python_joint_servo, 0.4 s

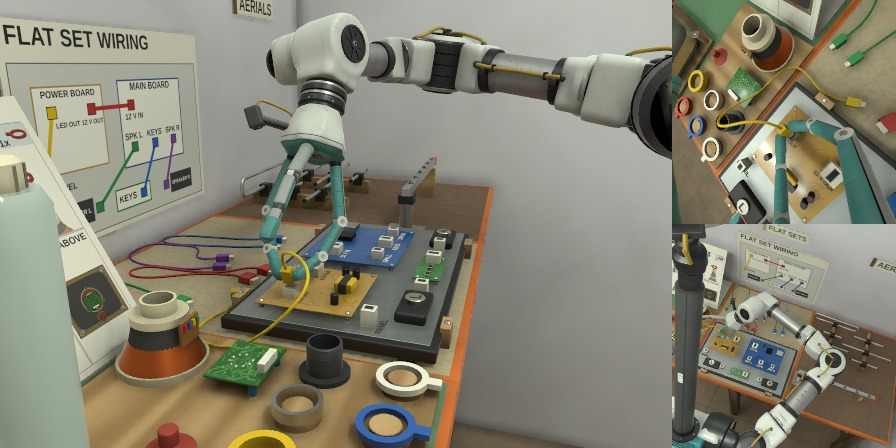R joints 119 29 -93 99 -72 63 -33, 568 125 806, 0 48 -87, 19 -86 -48, 91, tips 0 -134 180, 12 5 201, -8 -1 200. Torso joints 115. Base. Camera 321 669 1042, 32 -90 -29, -94 -33 1
arm.servo_j([2.072, 0.501, -1.625, 1.727, -1.262, 1.095, -0.579])
arm.gripper.move(0.091)
arm.move_thumb(0.000, -0.134, 0.180)
arm.move_index(0.012, 0.005, 0.201)
arm.move_middle(-0.008, -0.001, 0.200)
torso.move(0.115)
base.move(0.000, 0.000, 0.000)

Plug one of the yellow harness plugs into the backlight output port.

arm.servo_j([2.176, 0.355, -1.689, 1.634, -1.264, 1.255, -0.509])
arm.gripper.move(0.092)
arm.move_index(-0.005, 0.006, 0.195)
arm.move_middle(-0.001, 0.014, 0.197)
